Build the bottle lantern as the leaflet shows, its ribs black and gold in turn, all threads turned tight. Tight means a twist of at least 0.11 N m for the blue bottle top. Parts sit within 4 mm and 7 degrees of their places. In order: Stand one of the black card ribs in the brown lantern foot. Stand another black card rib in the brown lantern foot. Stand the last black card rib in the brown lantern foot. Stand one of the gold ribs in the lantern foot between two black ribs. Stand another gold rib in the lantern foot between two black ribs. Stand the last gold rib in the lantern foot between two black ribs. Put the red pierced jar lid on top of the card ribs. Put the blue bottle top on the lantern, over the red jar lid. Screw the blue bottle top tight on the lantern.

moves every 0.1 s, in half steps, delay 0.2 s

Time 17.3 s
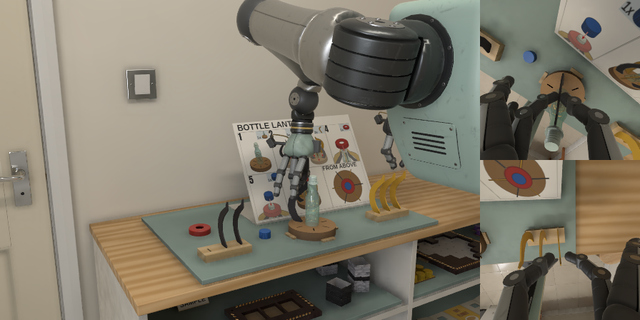C512 R610574566505600500588496548015t500482645i523601631m500515647r477601631e670471541 L536584538494599489553512584001t500509644i523422645m500490647r477423645e510480484

L499458496500504500500t500508500i500490495m500494499r500490495
L491438491500508500500t500509501i500486492m500493500r500486493
L479426480500510498500t500506500i500484490m500496500r500486492
L459432463502514498500t500503500i500487491r500488492
L441448450502518498500t500501500i500490492r500489492
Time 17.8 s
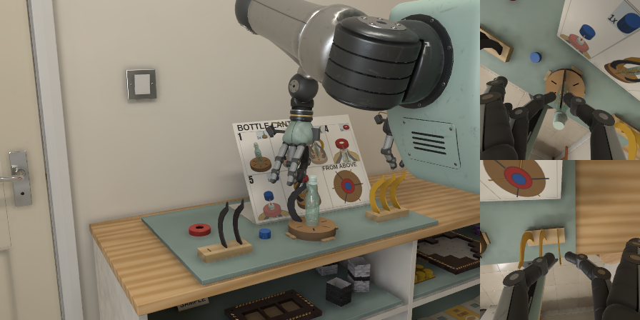C512 R610574566505600500588496548015t500482645i523601631m500515647r477601631e670471541 L534572536494599489557512581014t500516645i523409638m500485646r477410639e507472480

L427458440501522496500i500493495r500491493
L419464434501524496500e433464428
L418472432503524496500e435470425
L416482430503526496500i500499499
L414496427501526496500r500499499
